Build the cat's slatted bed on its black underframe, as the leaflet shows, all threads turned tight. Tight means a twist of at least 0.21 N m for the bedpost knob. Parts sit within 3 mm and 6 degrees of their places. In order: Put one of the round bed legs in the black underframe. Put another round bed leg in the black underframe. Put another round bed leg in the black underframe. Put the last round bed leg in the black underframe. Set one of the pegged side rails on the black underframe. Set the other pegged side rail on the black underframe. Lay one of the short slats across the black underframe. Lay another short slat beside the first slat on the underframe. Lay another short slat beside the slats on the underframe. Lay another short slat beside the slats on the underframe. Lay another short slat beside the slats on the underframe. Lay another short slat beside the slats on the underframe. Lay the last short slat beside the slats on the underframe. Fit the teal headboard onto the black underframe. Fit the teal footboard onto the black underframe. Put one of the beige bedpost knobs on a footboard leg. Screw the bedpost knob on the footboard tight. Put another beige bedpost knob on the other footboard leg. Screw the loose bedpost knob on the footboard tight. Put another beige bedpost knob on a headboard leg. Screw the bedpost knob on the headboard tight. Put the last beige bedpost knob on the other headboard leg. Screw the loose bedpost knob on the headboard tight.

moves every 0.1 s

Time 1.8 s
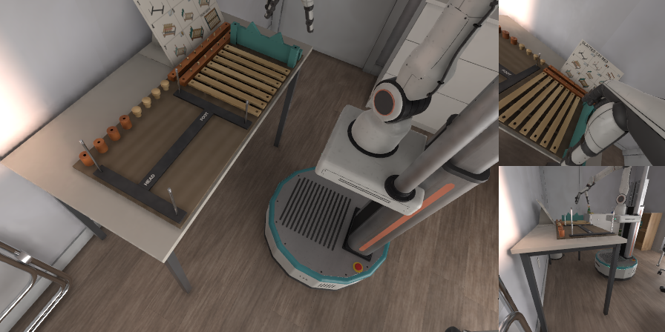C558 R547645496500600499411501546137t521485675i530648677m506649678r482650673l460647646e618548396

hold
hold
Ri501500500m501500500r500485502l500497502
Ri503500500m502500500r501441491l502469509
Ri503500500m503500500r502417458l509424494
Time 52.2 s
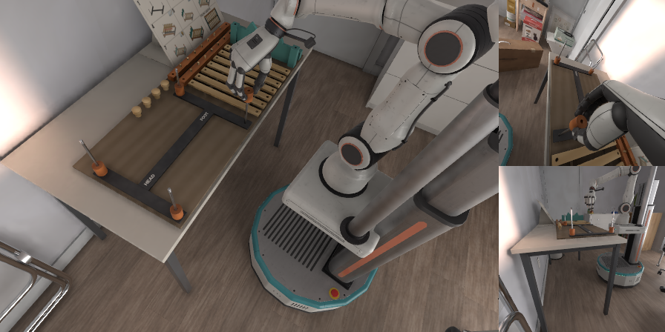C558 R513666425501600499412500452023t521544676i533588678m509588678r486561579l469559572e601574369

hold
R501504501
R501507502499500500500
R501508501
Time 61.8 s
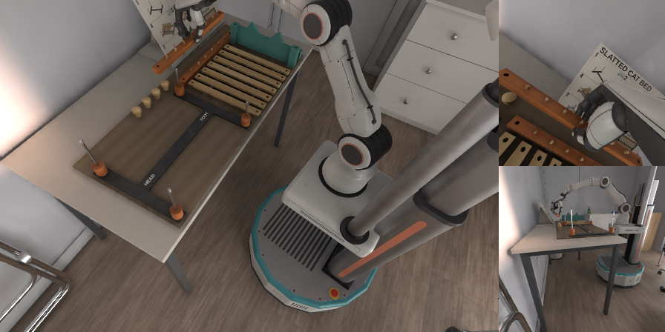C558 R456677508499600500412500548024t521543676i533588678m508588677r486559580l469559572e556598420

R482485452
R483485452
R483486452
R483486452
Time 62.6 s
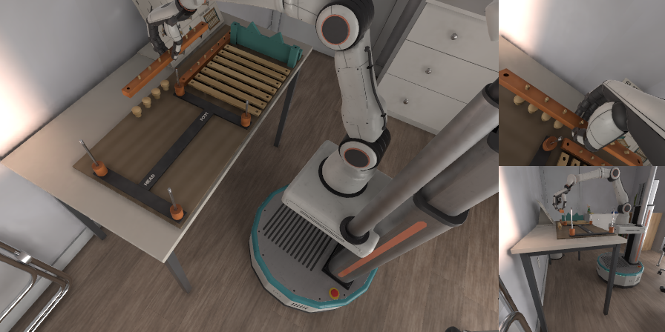C558 R441666466499600500412500548024t521543676i533588678m508588677r486561580l469560572e559585399

R483486452
R482485452
R483485453
R483485452
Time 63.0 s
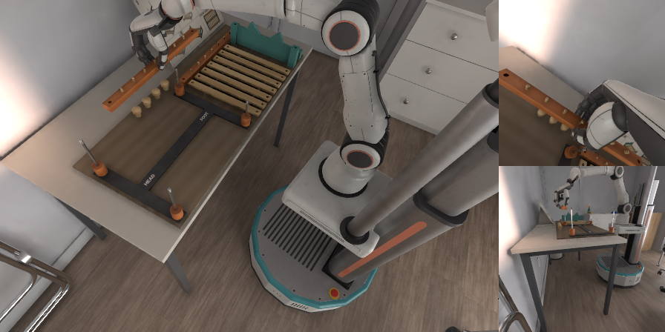C558 R434660445500600500412500548024t521543676i533588678m508588677r486561580l469560572e560583391

R484485453
R484486453
R484486454
R486487460
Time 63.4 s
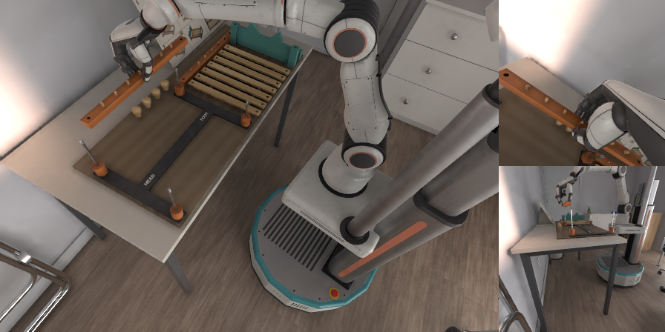C558 R427654424500600500412500548024t521543676i533588678m508588677r486561580l469560572e559583385

R489491468
R493499479
R497506489
R500505496
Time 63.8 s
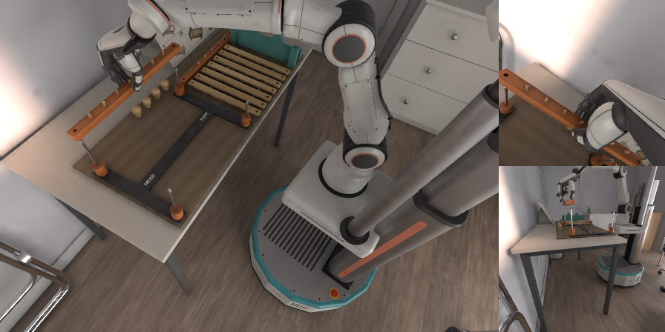C558 R424654414500600500412500548024t521543676i533588678m508588677r486561580l469560572e557583382

hold
hold
hold
hold
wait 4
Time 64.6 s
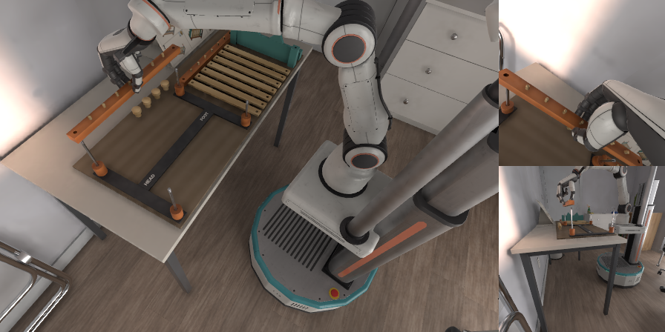C558 R424654413500600500412500548024t521543676i533588678m508588677r486561580l469560572e557583382

R502498501
R502498502
hold
hold
hold
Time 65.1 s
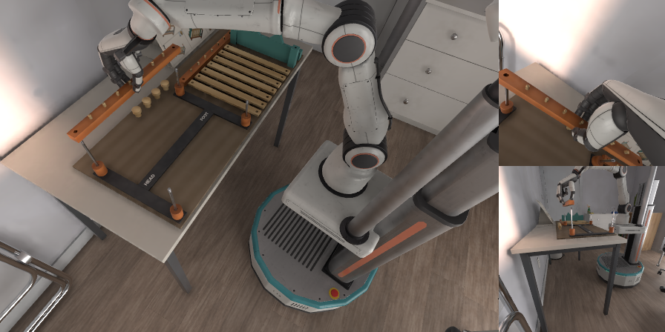C558 R424654414500600500412500548024t521543676i533588678m508588677r486561580l469560572e557583382

R501502500
R501506500500500501500
R501508500
R501506501500500501500
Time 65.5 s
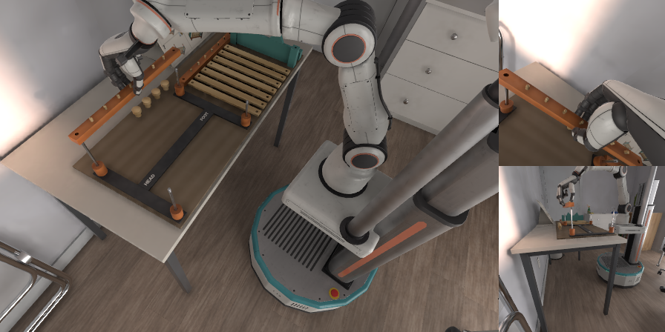C558 R424657414499600500412499547024t521543676i533588678m508588677r486561580l469560572e557583382

R501505501
R501504500
R501502500
hold
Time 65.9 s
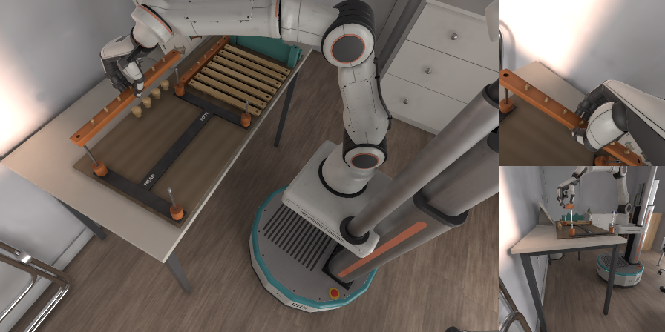C558 R423660414499600500412499547024t521543676i533588678m508588677r486561580l469560572e557583382

R502498500
hold
hold
hold
R501508500
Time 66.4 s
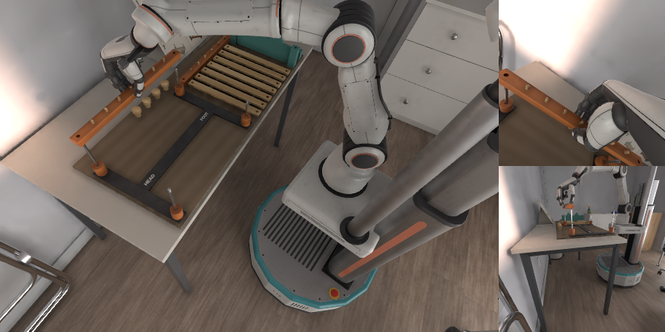C558 R424659414499600500412499547024t521543676i533588678m508588677r486561580l469560572e557583382

R501517500
R502522499
R502518499
R502510500
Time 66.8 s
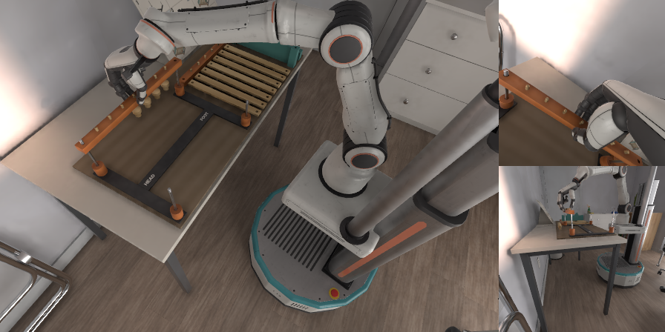C558 R424668414499600500412499547024t521543676i533588678m508588677r486561580l469560572e556584383

hold
hold
Ri497483494
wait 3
R501501500
